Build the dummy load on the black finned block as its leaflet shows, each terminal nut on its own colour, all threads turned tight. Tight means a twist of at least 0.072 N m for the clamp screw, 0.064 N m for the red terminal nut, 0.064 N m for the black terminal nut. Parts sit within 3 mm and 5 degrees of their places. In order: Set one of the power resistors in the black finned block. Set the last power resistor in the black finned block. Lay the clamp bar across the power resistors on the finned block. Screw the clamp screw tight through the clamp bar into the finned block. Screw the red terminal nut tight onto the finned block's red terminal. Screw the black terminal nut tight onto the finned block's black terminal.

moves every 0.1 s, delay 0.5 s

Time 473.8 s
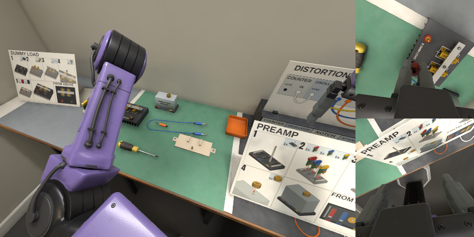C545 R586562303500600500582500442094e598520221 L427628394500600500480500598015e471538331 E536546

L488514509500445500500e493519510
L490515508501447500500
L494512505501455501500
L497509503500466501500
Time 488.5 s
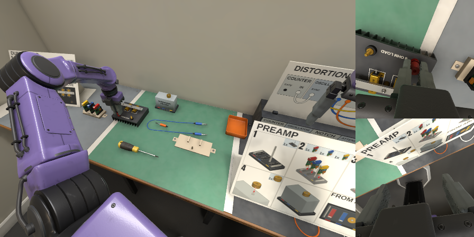C545 R586563303500600500582500442094e599520221 L420643399499600500402499519016e419546327 E536546

L500499500500498500500
L499500500500490500500
L499500500500478501500
L500500499500460501500
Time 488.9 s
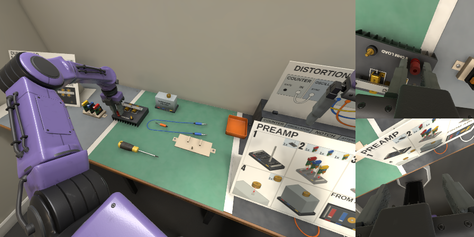C545 R586563303500600500582500442094e598520221 L420643399500600500402500519027e419546327 E536546

L501499500500445500500
L500499500500436500500
L500500500500433500500
L500500500500433500500
L500500499500433500500
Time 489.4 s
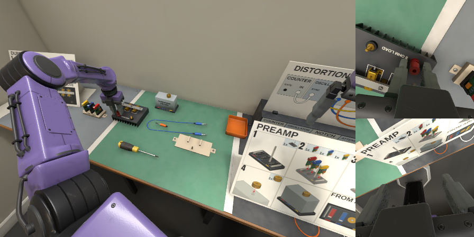C545 R586562303500600500582500442094e599520221 L420643399500600499400500496027e421545328 E536546

L500499500500433500500
L500500499500433501500
L500500500500433501500
L500500500500433500500
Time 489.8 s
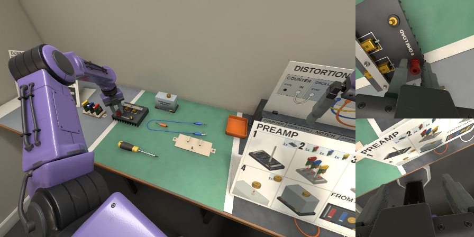C545 R586563303500600500582500442094e598520221 L420643399500600500434500425027e429542330 E536546

L500499500500433500500
L500500500500433500500e524503506
L500500500500433500500
L500500500500433500500
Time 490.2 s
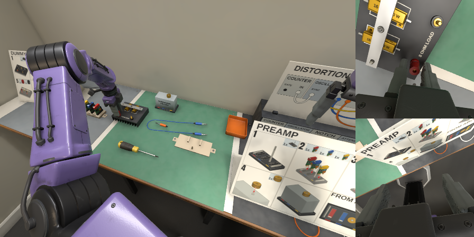C545 R586563303500600500582500442094e598520221 L420643399500600500522500402027e437541332 E536546

L500499500500433500500
L500500499500432500500
L500500500500432500500
L500500500500433500500e518507504
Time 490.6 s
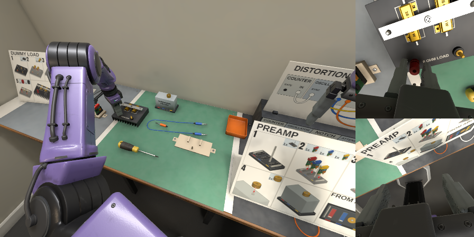C545 R586562303500600500582500442094e598520221 L420643400500600500581500442027e446541334 E536546

L500500500500433500500
L500499500500433500500
L500500499500433500500
L500500499500433500500
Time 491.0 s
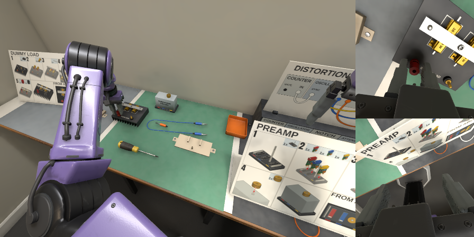C545 R586562303500600500582500442094e598520221 L420643400500600500595500532027e452543336 E536546

L500500499500433500500e513509503
L500500500500433500500
L500500500500433500500
L500500500500432500500
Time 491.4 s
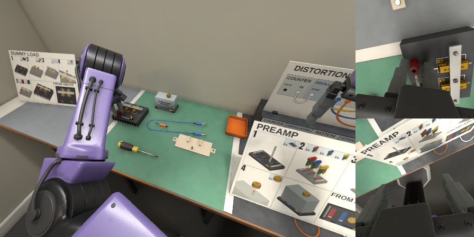C545 R586563303500600500582500442094e598520221 L420643399500600500550500587027e457545337 E536546

L500499500500432501500e510507502
L500500500500432501500
L500499500500433501500
L500500500501435500500e507506501
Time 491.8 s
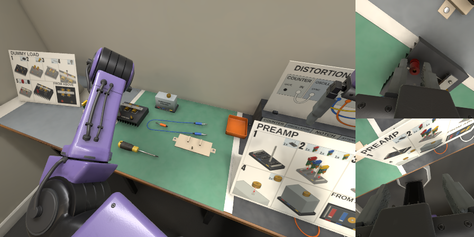C545 R586562303500600500582500442094e598520221 L420643399500600500460500592027e461548338 E536546

L500500500501446500500
L500500500500460500500
L500500500500477500500
hold
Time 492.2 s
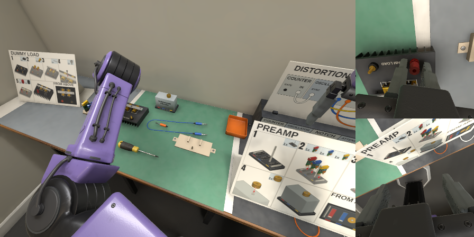C545 R586563303500600500582500442094e598520221 L420643399500600499405500531027e464551339 E536546

hold
hold
L501499500500500500485
hold
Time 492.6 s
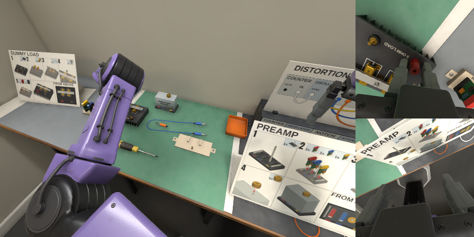C545 R586562303500600500582500442094e598520221 L420643400500600500401500487027e466552339 E536546

hold
hold
L500500500500502500500
L500500500500511500500
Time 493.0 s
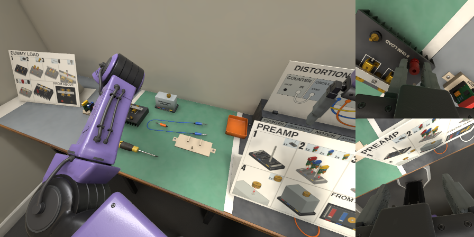C545 R586562303500600500582500442094e598520221 L420643399500600500401500484016e466552339 E536546

L500500500500523500500
L500500500500540500500e499498499
L501500500500554500500
L501500500500564500500
L501500500500567500500
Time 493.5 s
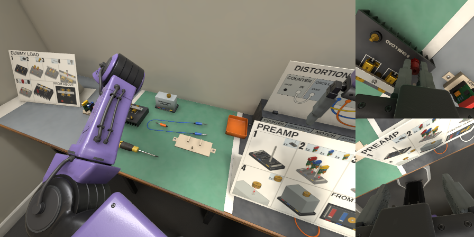C545 R586562303500600500582500442094e598520221 L420643399500600500401500488016e466552339 E536546

L501500500500568499500e493494499
L501500500499567499500
L501500500499567500500
L501500500500567500500
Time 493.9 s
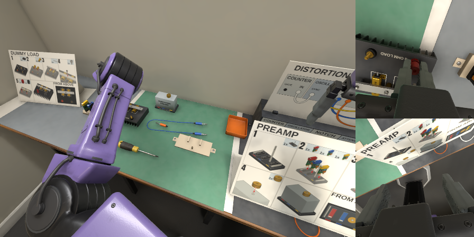C545 R586562303500600500582500442094e598520221 L420643400499600500416499554015e465550339 E536546

L501500500500568500500
L501500500500568499500e489493497
L501500500500568499500
L501500500500567499500
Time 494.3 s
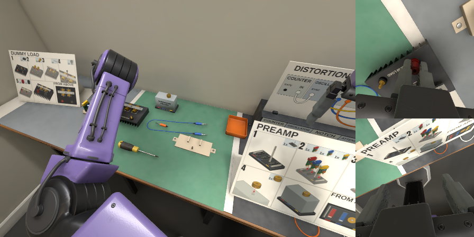C545 R586563303500600500582500442094e599520221 L420643399499600500474500596015e462549338 E536546

L501500500500567500500
L501500500500567500500
L501500500499567500500
L501500500499567500500e484495497
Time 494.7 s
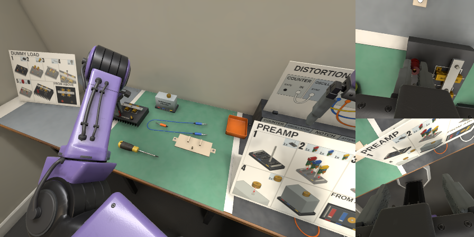C545 R586562303500600500582500442094e598520221 L420643399500600500554500584015e458545337 E536546

L501500500499568500500
L501500500500568499500
L501500500500568499500
L501500500500567499500e480497495
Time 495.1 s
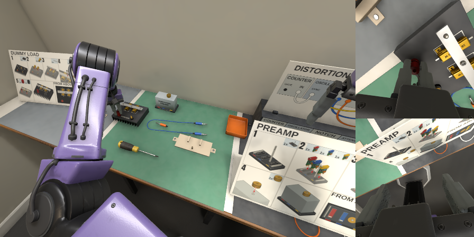C545 R586562303500600500582500442094e598520221 L420643399500600501599500517015e452543336 E536546

L501500500500567500500
L501500500500567500500
L501500500500567500500
L501500500500567499500
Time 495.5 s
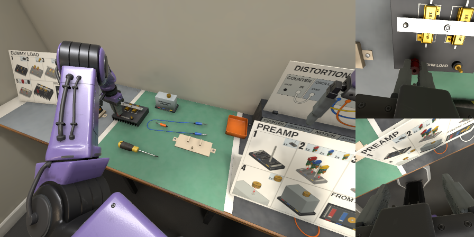C545 R586562303500600500582500442094e598520221 L420643399500600500571500430015e445541334 E536546

L501500500499568499500
L501500500499568500500
L500500500500567500500e478505494
L500500500500567499500
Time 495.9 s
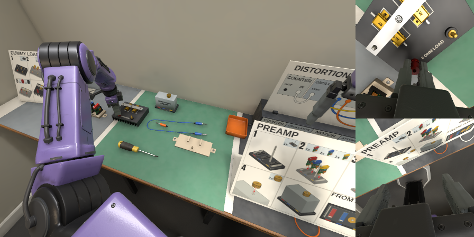C545 R586562303500600500582500442094e598520221 L420643399500600500496500400015e438540332 E536546

L500500500500567499500
L500500500500565499500
L500500500500554499500
L501500500500540500500
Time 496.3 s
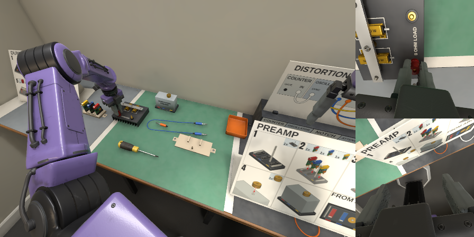C545 R586562303500600500582500442094e598520221 L420643399500600500430499428015e430542330 E536546

L501500500500523500500
hold
hold
hold
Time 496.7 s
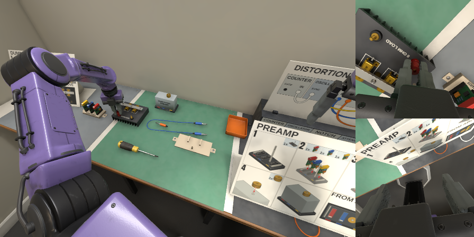C545 R586562303500600500582500442094e598520221 L420643399500600500400500505015e422545327 E536546

L500500500500500500512
hold
hold
hold
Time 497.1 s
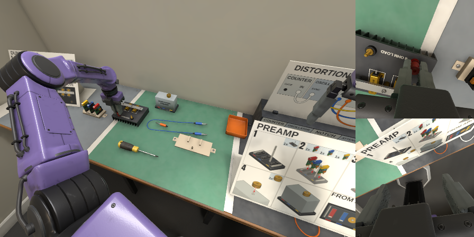C545 R586562303500600500582500442094e598520221 L420643400500600500402500519015e420546327 E536546

L500499499500498500500
L500499499500489500500
L500499500500478500500
L500500500500460500500
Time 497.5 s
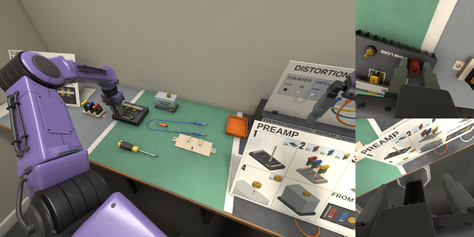C545 R586562303500600500582500442094e598520221 L420643400500600500402500519027e420546327 E536546

L500500500500445500500
L501500500500436500500
L500500500500433500500
L500500500500433500500
L500499500500433500500
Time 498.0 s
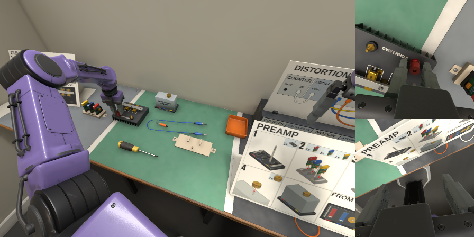C545 R586562303500600500582500442094e598520221 L420643399500600500401500487027e422545328 E536546

L500499500500433500500
L500500500500433501500
L500500500500433501500
L500500500500433500500
